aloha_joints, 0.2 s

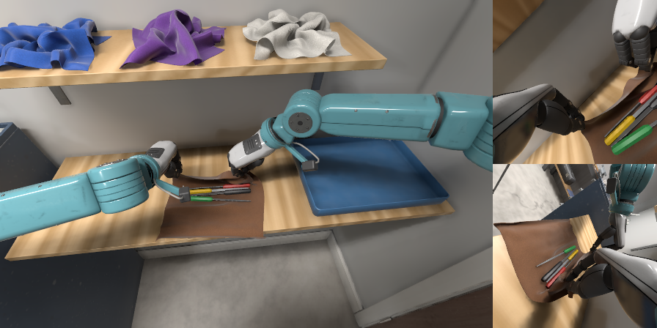R joints 95 34 -98 97 89 -40 -41, 536 -49 64, 36 -1 -93, -10 99 -4, 0, tips 16 46 123, 23 57 125, 4 47 125. L joints 73 42 -82 120 15 -76 78, 544 123 71, 30 -3 -95, -95 10 -30, 0, tips 16 -40 125, 22 -52 126, 4 -47 124. Torso joints 257. Base. Camera 167 -9 491, 67 -8 -74, -12 -99 0
[1.278, 0.726, -1.431, 2.103, 0.268, -1.322, 1.356, 0.00, 0.016, -0.040, 0.125, 0.022, -0.052, 0.126, 0.004, -0.047, 0.124, 1.657, 0.587, -1.714, 1.696, 1.559, -0.706, -0.718, 0.00, 0.016, 0.046, 0.123, 0.023, 0.057, 0.125, 0.004, 0.047, 0.125, 0.257, 0.000, 0.000, 0.000]

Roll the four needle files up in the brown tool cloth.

[1.238, 0.741, -1.446, 2.156, 0.181, -1.344, 1.393, 0.00, 0.018, -0.070, 0.112, 0.019, -0.032, 0.117, 0.005, -0.041, 0.120, 1.659, 0.620, -1.736, 1.785, 1.445, -0.672, -0.618, 0.00, 0.018, 0.068, 0.112, 0.020, 0.042, 0.119, 0.005, 0.040, 0.121, 0.257, 0.000, 0.000, 0.000]
